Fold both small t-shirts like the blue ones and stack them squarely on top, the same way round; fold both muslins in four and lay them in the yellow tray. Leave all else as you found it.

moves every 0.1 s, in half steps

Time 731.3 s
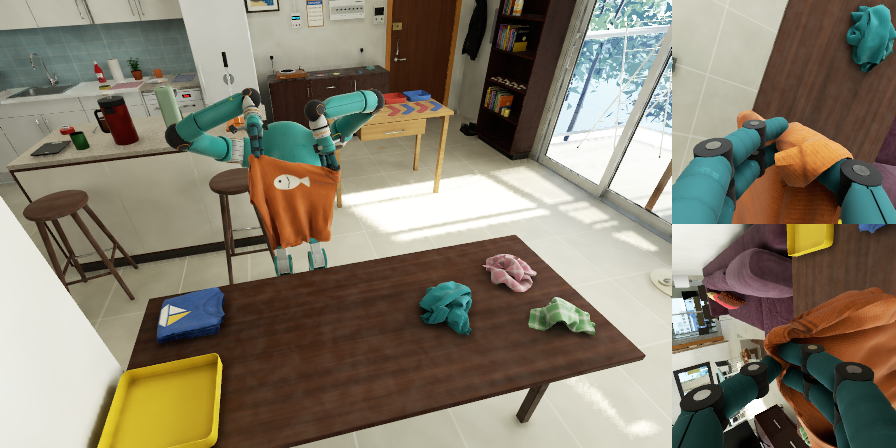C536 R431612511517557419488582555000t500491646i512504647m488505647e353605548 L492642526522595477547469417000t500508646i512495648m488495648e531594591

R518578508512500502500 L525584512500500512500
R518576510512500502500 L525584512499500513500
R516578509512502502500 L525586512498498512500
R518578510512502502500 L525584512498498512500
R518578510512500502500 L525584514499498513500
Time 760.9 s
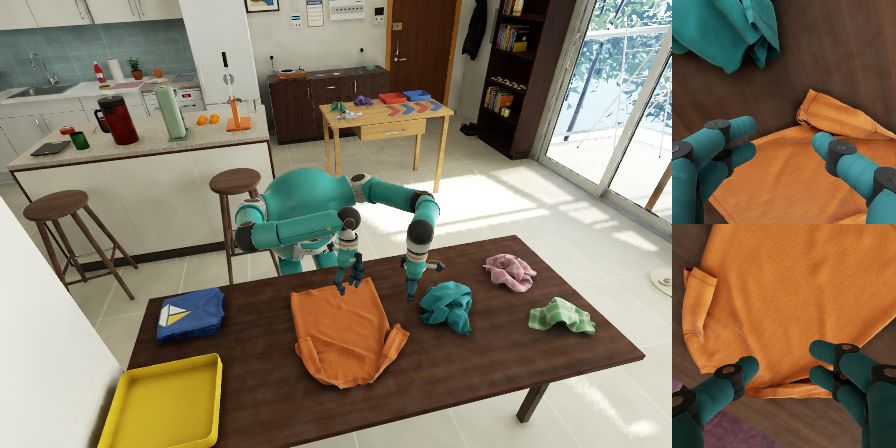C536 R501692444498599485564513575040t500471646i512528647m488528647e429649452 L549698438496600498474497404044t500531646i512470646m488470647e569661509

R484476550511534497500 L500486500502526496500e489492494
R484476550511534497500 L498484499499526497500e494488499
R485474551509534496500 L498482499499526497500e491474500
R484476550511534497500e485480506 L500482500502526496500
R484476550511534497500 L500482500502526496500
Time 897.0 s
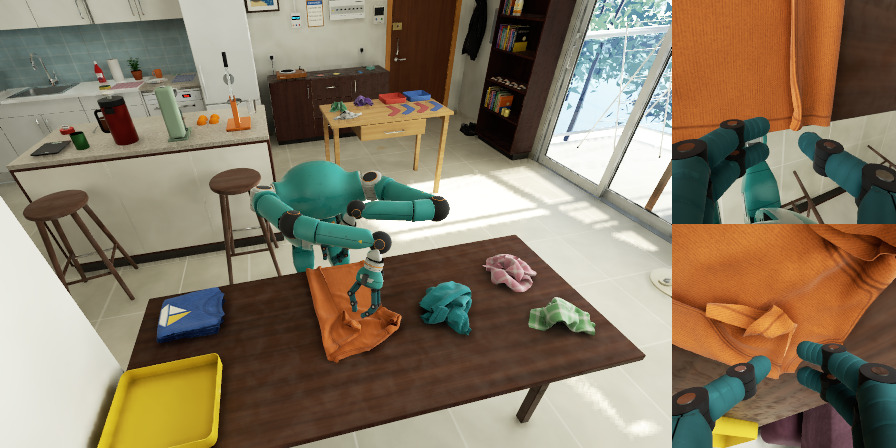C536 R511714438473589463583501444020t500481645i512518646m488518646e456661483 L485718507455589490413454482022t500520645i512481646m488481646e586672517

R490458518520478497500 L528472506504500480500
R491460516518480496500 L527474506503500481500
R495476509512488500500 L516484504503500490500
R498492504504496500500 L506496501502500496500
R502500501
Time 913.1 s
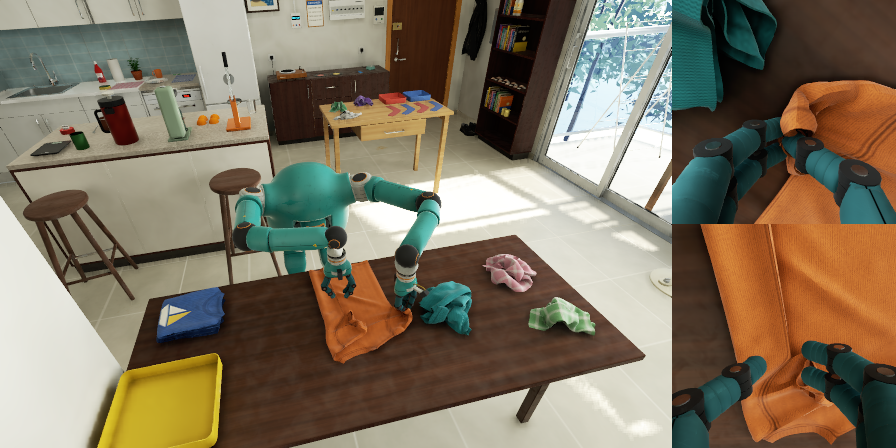C536 R494712458501600498598499521027t500477645i512522647m488521647e420663471 L548729449504600501428503431000t500507647i512495647m488496648e577668517

R525482596504500502500e518480508
R525486596e525480509
R531498593502500501500
R538516589
R541524587
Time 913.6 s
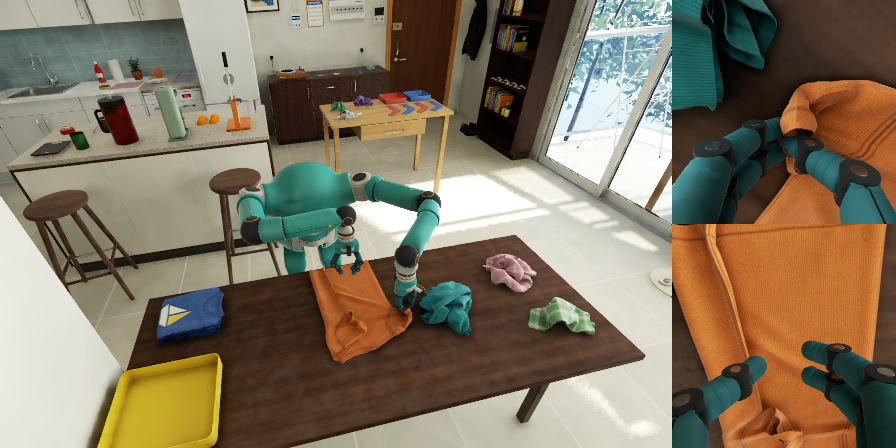C536 R502711483500600499598500520027t500477645i512522647m488521647e428660474 L548729449504600501428503431000t500507647i512495647m488496648e577668517

R542522585
R542522585
R543524588e559500526
R543524588
R539522579
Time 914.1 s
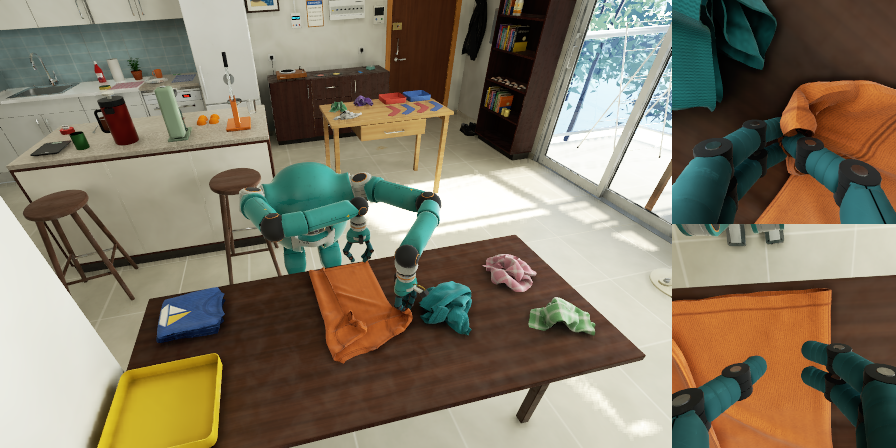C536 R513717506499600500598501521027t500477645i512522647m488521647e444661480 L548729449504600501428503431000t500507647i512495647m488496648e577668517

R524512548
R508504518
hold
hold
hold
hold
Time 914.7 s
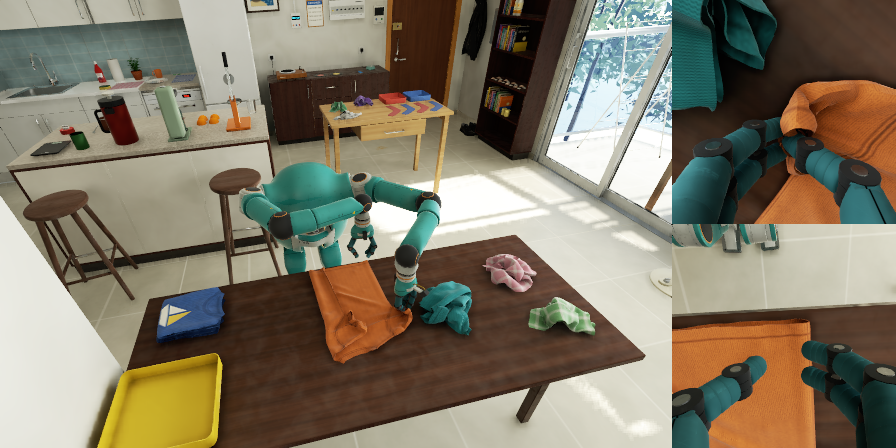C536 R516719513500600500598500521027t500477645i512522647m488521647e448661482 L548729449504600501428503431000t500507647i512495647m488496648e577668517

hold
R499500497
hold
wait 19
R504512500498498504500
R510524499497496510500
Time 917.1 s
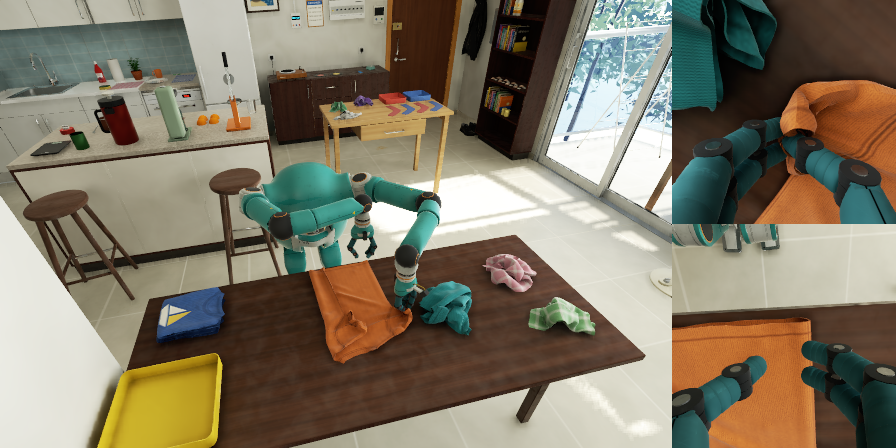C536 R516720512499600500598501521027t500477645i512522647m488521647e449662482 L548729449504600501428503431000t500507647i512495647m488496648e577668517

R513530501498496512500
R513528501499496511500
R507516499
hold
hold
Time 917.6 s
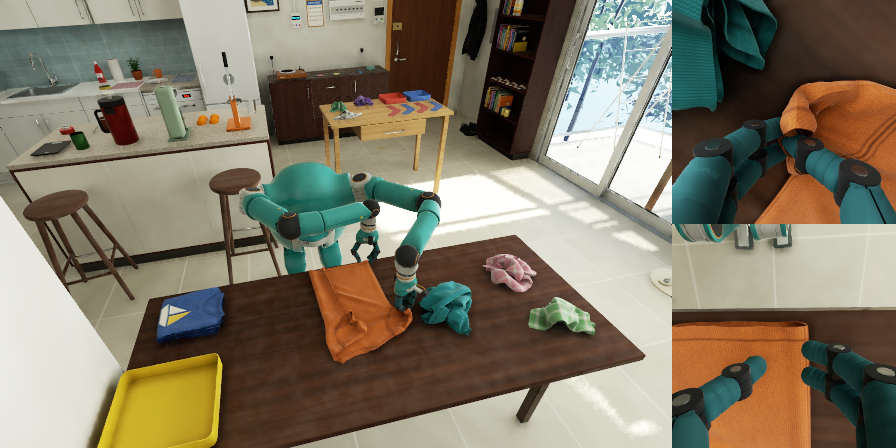C536 R518725512492600498597508524027t500477645i512522647m488521647e454665486 L548729449504600501428503431000t500507647i512495647m488496648e577668517

hold
hold
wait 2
R500516500499500502500
R502530501
R502536501
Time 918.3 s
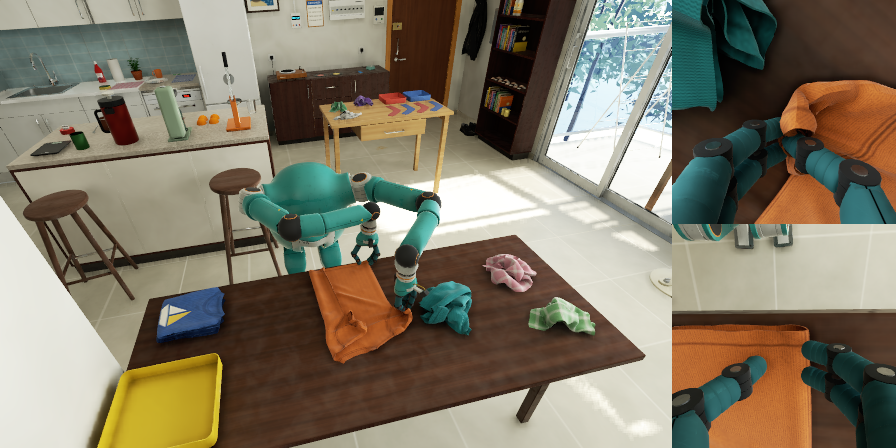C536 R519729512491600498597509524027t500477645i512522647m488521647e455666486 L548729449504600501428503431000t500507647i512495647m488496648e577668517

R502532501
R500520500
hold
Ri500501501m500502501
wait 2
Ri500502502m500503501
hold
Rt500505500i500497501m500497501
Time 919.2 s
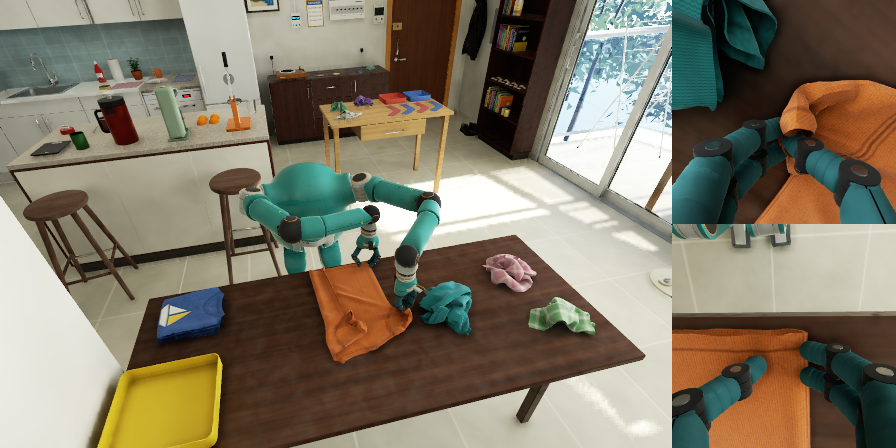C536 R519731513492600498597508523026t500477645i512520646m488520646e455668486 L548729449504600501428503431000t500507647i512496647m488496648e577668517

R494508499
R492508498t500505500i500496501m500496501
R492508498t500505500i500496501m500496501
R492508498t500505500i500496501m500496501
R492508498t500505500i500496500m500496500
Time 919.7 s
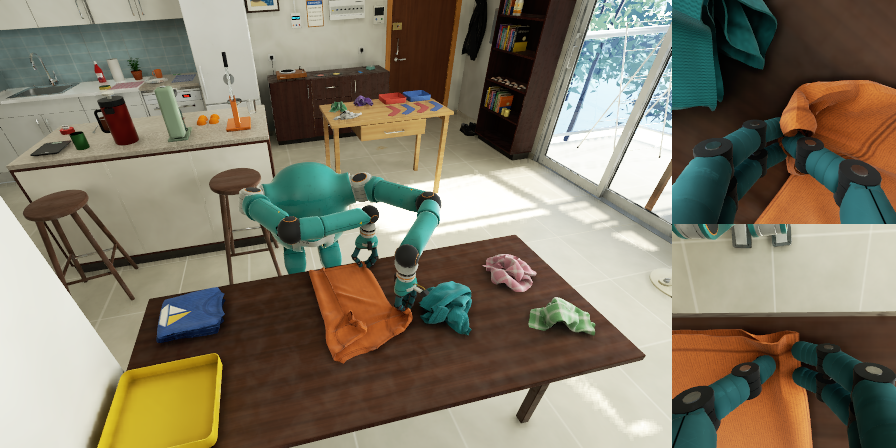C536 R518731512492600498597508523011t500485646i512513646m488513646e454669485 L548729449504600501428503431000t500507647i512496647m488496648e577668517

R492508498t500505500i500496500m500495500
R493508496t500505500i500496500m500496500
R493506496t500505500i500497501m500496501
R492506498t500505500i500497501m500497501
Rt500505500i500497501m500496501
